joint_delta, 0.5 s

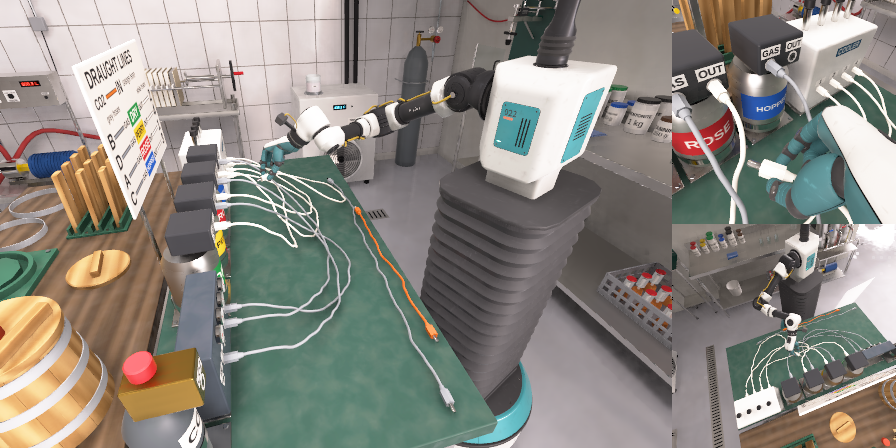R joints -1 63 113 21 -78 112, 473 -529 985, 49 9 -87, 18 -98 0, 5, tips 15 33 124, 16 60 125, 7 45 63, -10 43 56, -22 42 51. Torso joints 344. Base. Camera 867 369 1444, -49 -67 -56, -80 60 -1

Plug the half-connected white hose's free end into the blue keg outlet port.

R638479374467380519495t501518494i503483494m500500500r500501499l500500500
